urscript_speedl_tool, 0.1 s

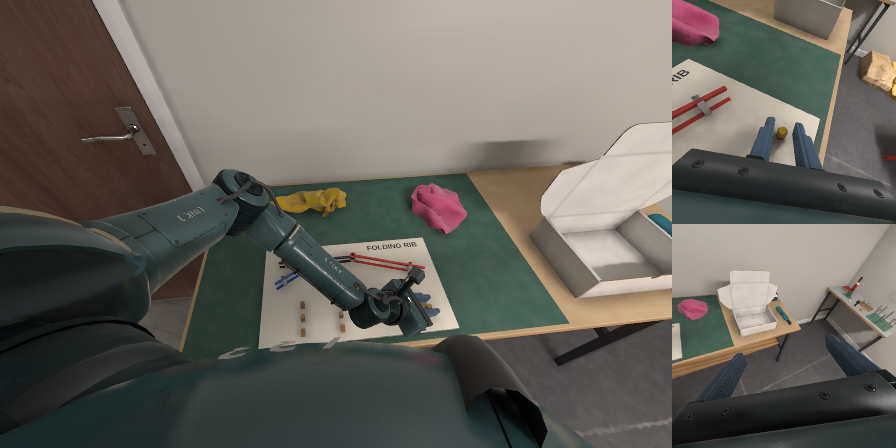R 602 66 -146, 46 48 75, 87 -43 -25, 110. L 219 596 276, 76 58 30, 36 0 -93, 26. Base. Head 24 48. Camera 634, 0 75 67, 100 0 0

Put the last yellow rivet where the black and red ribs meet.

speedl(in_tool([0.000, 0.000, 0.000, 0.00, 0.00, 0.00]), a=5) # right
rq_move(0) # right
speedl(in_tool([0.000, 0.000, 0.000, 0.00, 0.00, 0.00]), a=5) # left
rq_move(255) # left
set_base([0.000, 0.000, 0.00])
set_head([0.00, 0.00])
